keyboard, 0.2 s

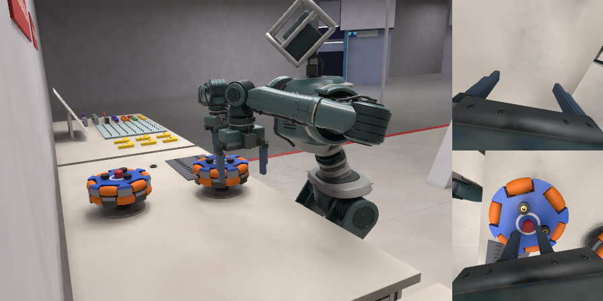R -34 324 1265, 0 100 0, -56 0 -83, 32. L 32 306 918, 0 100 1, 90 0 44, 110. Base. Camera 480, -1 26 97, 100 4 0

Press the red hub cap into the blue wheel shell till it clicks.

R> a6 r22 w26 z28
